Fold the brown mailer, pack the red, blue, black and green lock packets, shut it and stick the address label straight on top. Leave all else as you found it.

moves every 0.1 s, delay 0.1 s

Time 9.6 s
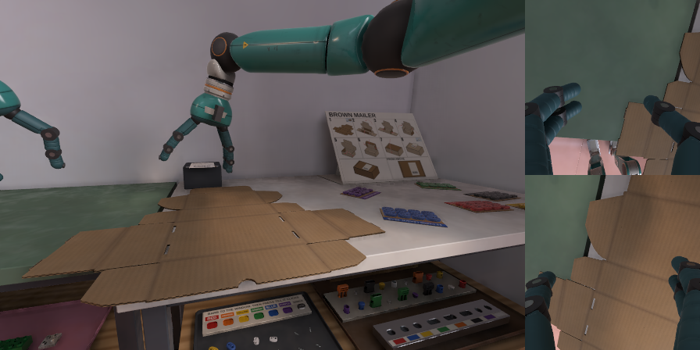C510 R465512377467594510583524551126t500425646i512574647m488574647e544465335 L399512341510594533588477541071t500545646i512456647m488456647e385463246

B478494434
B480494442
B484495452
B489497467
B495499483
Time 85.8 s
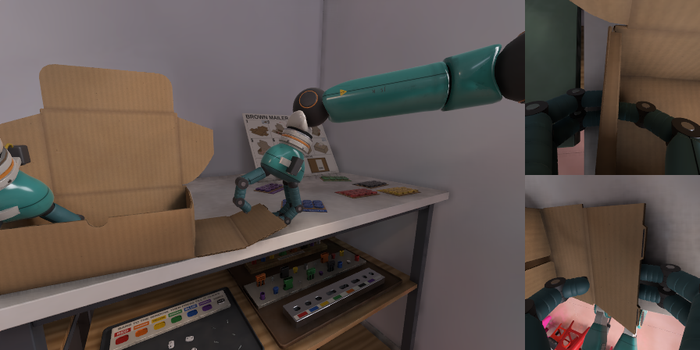C510 R498536350456589486582546534045t500468629i512530630m488530630e590475324 L416538327474579555592503538005t500510627i512488630m488488630e382477241

R473474490504499507500
R476466490504499512500
R477465489502498516500
R475468488501498517500
R471471487502497517500
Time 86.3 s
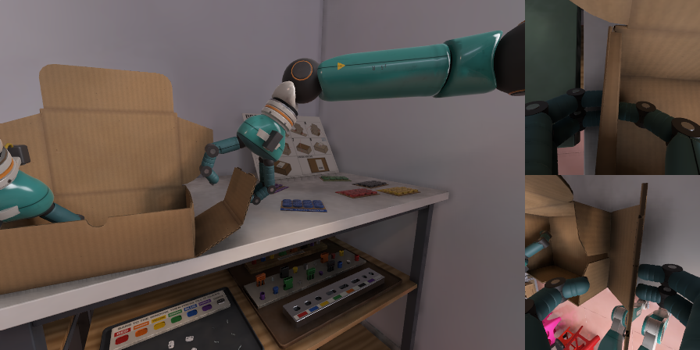C510 R484520344439579490571559539047t500468629i512532631m488531630e588472325 L416538327474579555592503538005t500510627i512488630m488488630e382477241

R466477486502497515500
R463483485501498512500
R465490486500498509500
R470494489499498507500e482505507
R482498494e489502504
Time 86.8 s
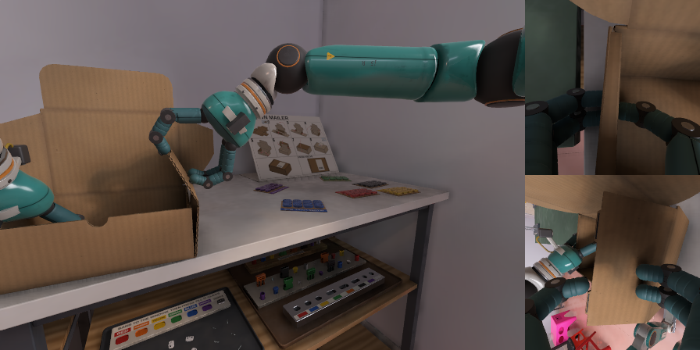C510 R465509336423563489554573543046t500468629i512531631m488531630e584476327 L416538327474579555592503538005t500510627i512488630m488488630e382477241

R495501500
R512504507500501499500
R527507513501501497500m500500501
R536510516502501497500
R540515518503501499500
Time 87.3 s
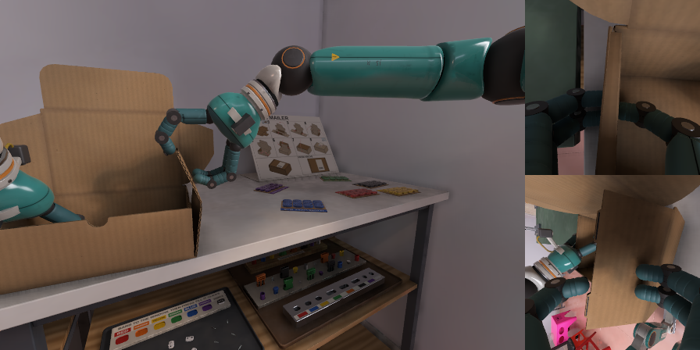C510 R471510338424564490554572544046t500468629i512531631m488531630e585475326 L416538327474579555592503538005t500510627i512488630m488488630e382477241

R540519518504500500500
R537517516503500501500
R531495514503501498500
R524472513503502495500t500505500i500497500m500496499
R524483517t500506500i500495500m500495499
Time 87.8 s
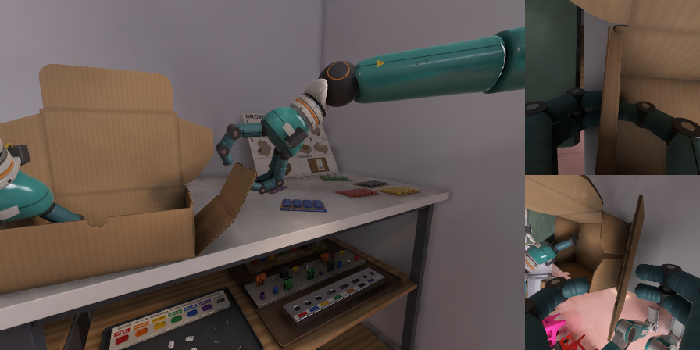C510 R491512346425566495557567548046t500468629i512531631m488531631e601471318 L416538327474579555592503538005t500510627i512488630m488488630e382477241

R528511522500500500500i500495500m500495500
R526525521499499502500t500503499i500498499m500498499
R519524517500499503500t500500501i500498500m500498500
R509515510t500501499i500497499m500497499e504503497
R503506505500500501500t500500501i500499501m500499501
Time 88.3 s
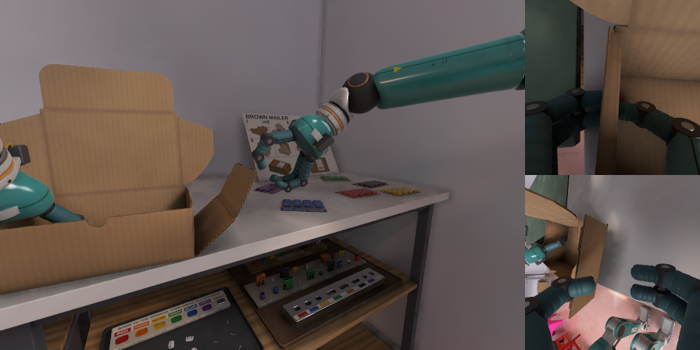C510 R504518355424565496556568548035t500474629i512526630m488525630e606469314 L416538327474579555592503539005t500510627i512488630m488488630e382477241

Rt500502499i500497500m500498500
Rt500500501i500500501m500501501
R498503500
R496515498i500501500
R494527496499501500500
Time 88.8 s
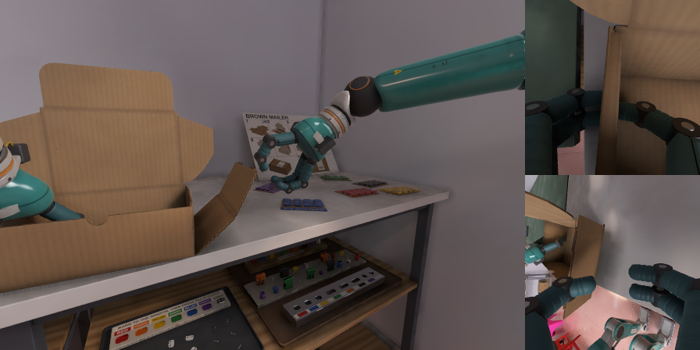C510 R504518356424565496555568549033t500474630i512524631m488525631e607468313 L416538327474579555592503539005t500510627i512488630m488488630e382477241

R487528494500501500500
R480521493502501499500
R475503492504501499500
R471485491506502499500
R469476491507502498500
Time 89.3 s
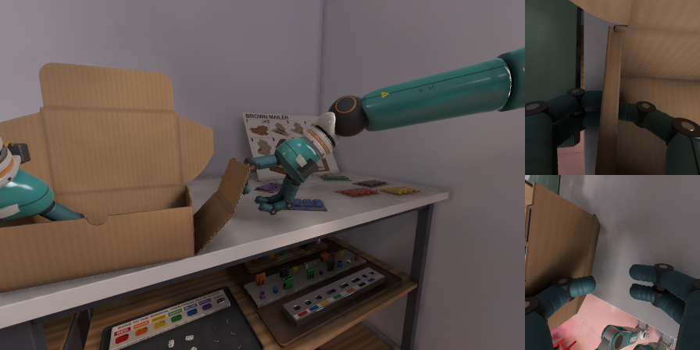C510 R494526351424565500557565550033t500474630i512525631m488525631e603474316 L416538327474579555592503539005t500510627i512488630m488488630e382477241

R468477491507502498500
R466486489508503496500t500499499
R462494488509505493500
R461499489509506491500
R464501491510507490500e455507519
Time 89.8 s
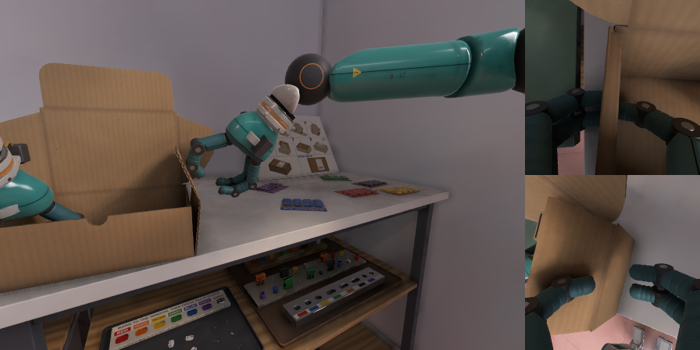C510 R475518345431571514565552556034t500474629i512525631m488525631e591472324 L416538327474579555592503539005t500510627i512488630m488488630e382477241

R476503495512510487500
R487505499513513484500t500499501
R494508502512514483500
R497509504512514482500
R498515505512513481500t500498502
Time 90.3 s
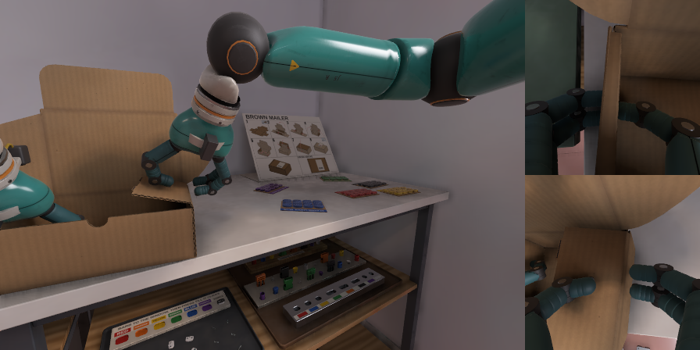C510 R467519343457580542585521548033t500474628i512525631m488525631e567475332 L416538327474579555592503539004t500510627i512488630m488488630e382477241

R497522506513512482500
R496525507512508485500t500498503
R495527506509503489500
R496527505505501493500
R497525504502500496500t500501500m500496500
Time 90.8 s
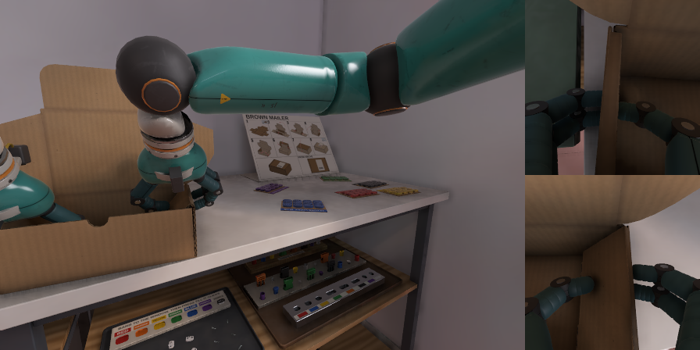C510 R465530345484576563593489536036t500472631i512525631m488525631e545478333 L416538327474579555592503539004t500510627i512488630m488488630e382477241

R498517503m500495500
R500508502499500500500t500502499m500495500
R500503501499500502500t500507497i500495498m500496498
R500502501499500502500t500513494i500490496m500492496
R500502501499500502500t500518491i500485494m500487493
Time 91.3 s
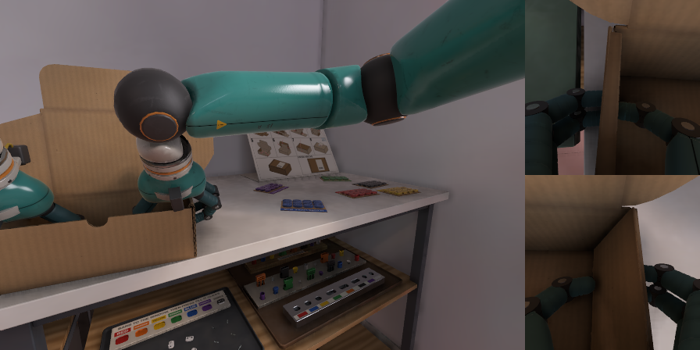C510 R465535346485576563593489536030t500476629i512524630m488522631e544482332 L416538327474579555592503539004t500510627i512488630m488488630e382477241

R500501501499500502500t500513494
R499501500498500502500t500509497i500487495m500487494
R498501500498500502500t500507499i500488496m500488495
R498500500499500502500t500507498i500488495m500487495
R498501499499500502500t500508498i500487496m500487495
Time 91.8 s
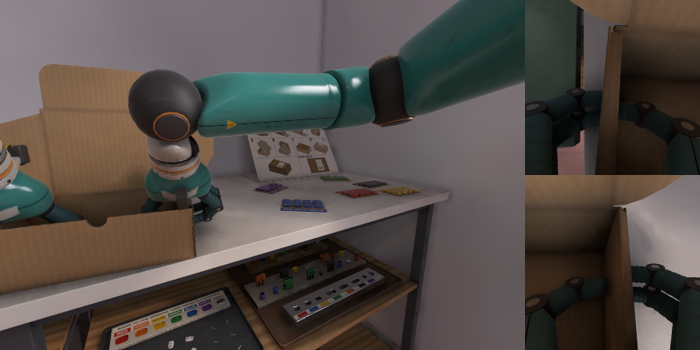C510 R466535347482577562593493535012t500487626i512517628m488516628e547482332 L416538327474579555592503538005t500510627i512488630m488488630e382477241

R498501500499500502500t500509497i500487495m500486494
R498501500499499502500t500510496i500487494m500486493
R498502500499499502500t500511495i500486494m500485493
R497502500499500502500
R497502499499500502500
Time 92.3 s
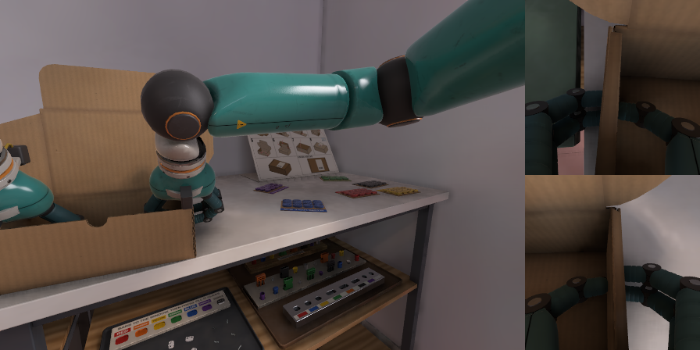C510 R466535347479577561593497536008t500488628i512514629m488513629e549483332 L416538327474579555592503539005t500510627i512488630m488488630e382477241

R498502500499500502500
R498502500498500502500
R498502500498500502500
hold
hold
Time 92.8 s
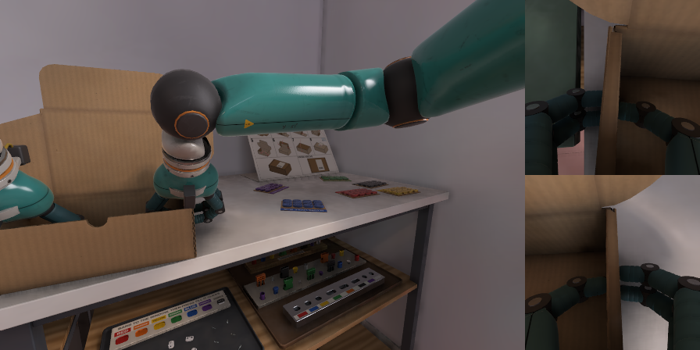C510 R467535347476577559593502536007t500488628i512513629m488513629e552483332 L416538327474579555592503539005t500510627i512488630m488488630e382477241

R498504500t500508496i500491495m500489494
R499509500501500498500t500505497i500493496m500492495
R500514500501500496500t500503498i500495497m500493496
R500517501501500496500t500502500i500496498m500494498
R500518500500500496500t500502499i500498500m500496500
R500517500i500499500m500497500
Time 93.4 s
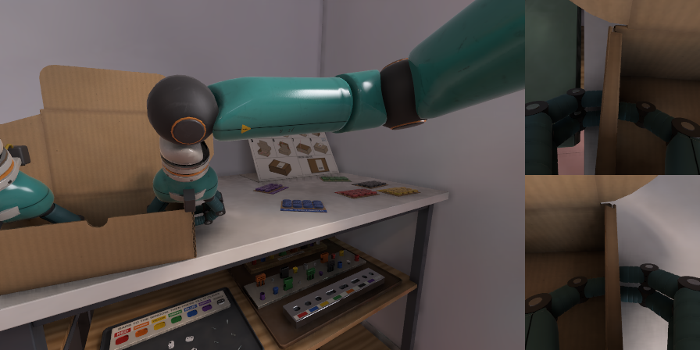C510 R467536347478577561593498536005t500489627i512512628m488511628e550483332 L416538327474579556592503539005t500510627i512488630m488488630e382477241

R500516501t500501499i500499500m500498500
R500516502
R500516502503500500500
R500517502
Rt500500499
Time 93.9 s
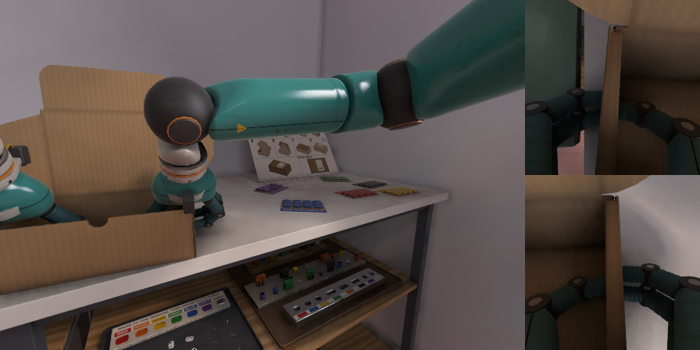C510 R467537347480579559593497536006t500489627i512513629m488512629e550484332 L416538328474579556592503539005t500510627i512488630m488488630e382477241

R501517502t500499500i500499500
hold
R501518502t500502500i500497500m500496499
hold
hold
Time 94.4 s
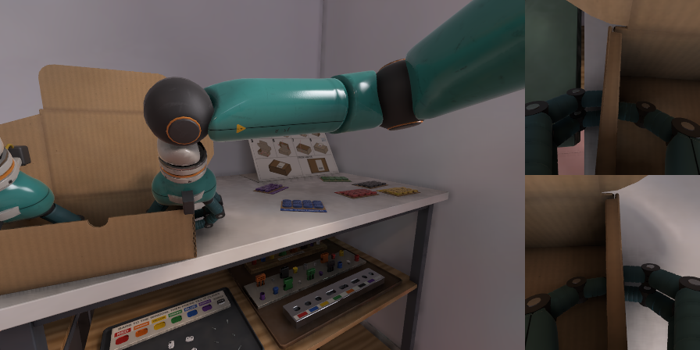C510 R467538347481579558593496536007t500488627i512513629m488512629e550484332 L416538328474579555592503539004t500510627i512488630m488488630e382477241

hold
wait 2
R501507504502500500500m500497499 L496509499500499501500t500493496i500508496m500508496
R502499504499500499500t500501500i500499500m500499500 L495502499498500500500t500497499i500503499m500503499
R501497504t500499500i500501500m500501500 L495500499499500500500t500501500i500499500m500499500
R501497503t500498500i500503500m500503500 L496500499t500502500i500498500m500498500
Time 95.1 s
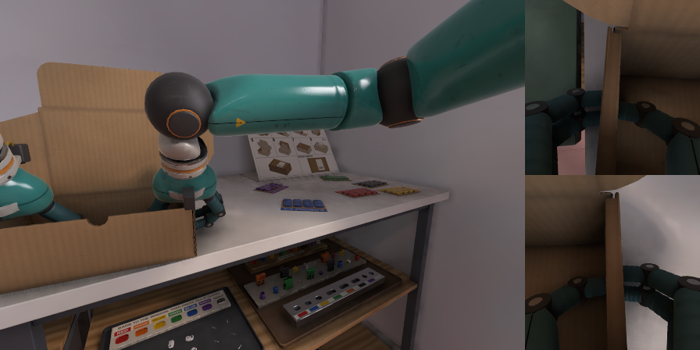C510 R468537346482582555593496536006t500489628i512512629m488512630e550482332 L416538327475581553592503538005t500510628i512488630m488488630e382476241

R501498501503500500500t500497499i500504500m500504500 L497499499501500502500t500503500i500497500m500496500
R501497502503500499500t500497500i500505500m500505500 L498497499501501503500t500503500i500496500m500495500
R500494502503500499500t500488501i500511500m500511500 L499494500502502503500t500512500i500489500m500489500
R500490501504500500500t500486502i500509501 L500490501502502503500t500515500
R501480496t500490502m500507501 L502479496t500512501
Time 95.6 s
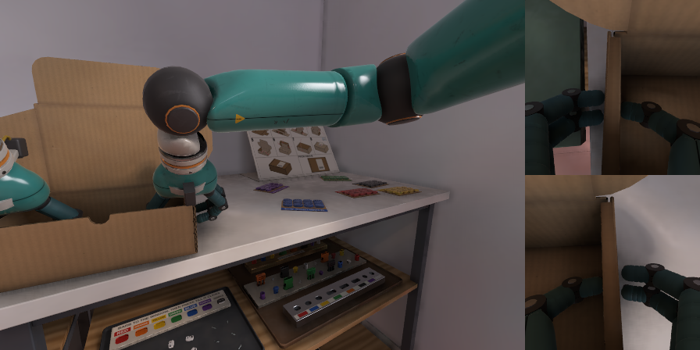C510 R468535348483579559593494536019t500482628i512519629m488518630e550481332 L415535327473579555593506537018t500517628i512483630m488482630e382475240

R505468491500500499500t500497501 L504468490t500504501
R514462488495500497500t500501500 L498462481495500498500
R525462487489501495500 L490462474488499496500t500498500
R537469490482502493500 L479470468481498493500t500499500
R545478494476502491500 L472478465476498491500
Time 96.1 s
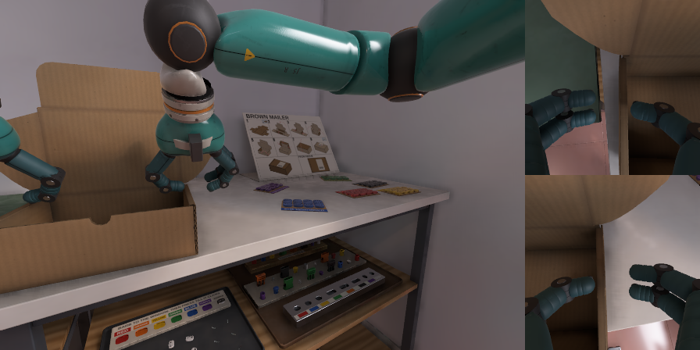C510 R474518343485583554593493536034t500473630i512525630m488525631e554472333 L414518319475583550593507536034t500527629i512476630m488475630e378465236

R541484496477502491500 L473484469478499491500
R532488496482501493500 L479488476482499492500
R517494498490501496500 L488494486489499496500
hold
R500501500499500499500
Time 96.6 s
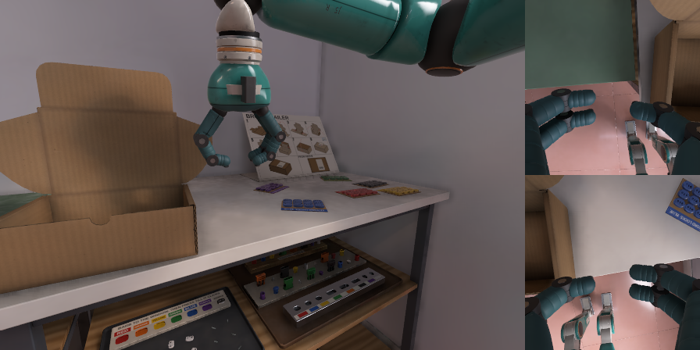C510 R492509339497597524593494536034t500474630i512525630m488525631e567464332 L403510304486597519593506536034t500526629i512475630m488475630e375457228

R500501500 L500501501500500500500
Li500499501m500499501
L500501500t500505506i500494506m500494506
Lt500518514i500479515m500479515
Lt500536517i500463516m500463516
